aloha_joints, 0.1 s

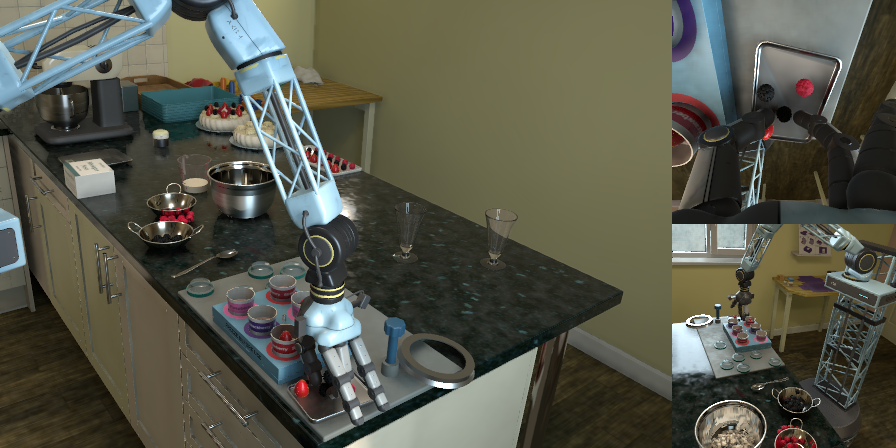R joints 24 58 -22 105 42 24 27, 526 -432 48, -2 -4 -100, -22 -97 5, 25, tips 0 -25 176, 30 122 159, 0 23 178, -30 124 157. Torso joints 762. Camera -228 -998 782, 73 55 -41, 61 -79 5
[0.425, 1.011, -0.386, 1.833, 0.733, 0.424, 0.468, 0.16, 0.000, -0.025, 0.176, 0.030, 0.122, 0.159, 0.000, 0.023, 0.178, -0.030, 0.124, 0.157, 0.762]

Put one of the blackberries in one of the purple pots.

[0.426, 1.010, -0.385, 1.833, 0.734, 0.423, 0.468, 0.13, 0.000, -0.022, 0.176, 0.030, 0.125, 0.157, 0.000, 0.019, 0.178, -0.030, 0.125, 0.157, 0.762]
